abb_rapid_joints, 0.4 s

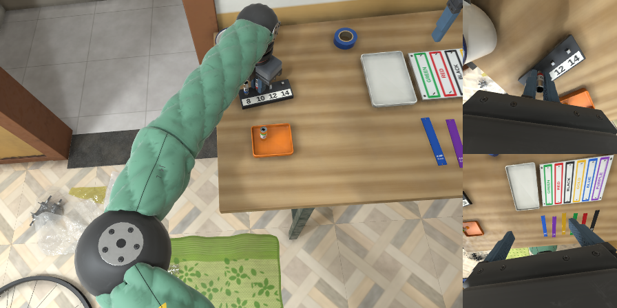R joints 102 34 -89 87 -81 98 -127, 867 -142 251, 0 0 -100, 0 -100 0, 110. L joints 99 33 -110 71 102 -78 -17, 974 246 41, 0 0 -100, -80 -60 0, 13. Torso joints 592. Camera 473 342 779, 40 1 -92, -17 -98 -8
T_ROB_R: MoveAbsJ [102.0,34.2,-88.8,86.6,-81.0,98.2,-126.8], vmax, fine, tool0;
T_ROB_R: g_MoveTo 110.0;
T_ROB_L: MoveAbsJ [98.8,32.5,-109.6,70.8,101.6,-77.8,-17.2], vmax, fine, tool0;
T_ROB_L: g_MoveTo 13.4;
Set_torso [592.5];

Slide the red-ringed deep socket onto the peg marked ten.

T_ROB_L: MoveAbsJ [98.2,32.4,-109.6,70.7,101.2,-77.3,-17.2], vmax, fine, tool0;
T_ROB_L: g_MoveTo 0.0;
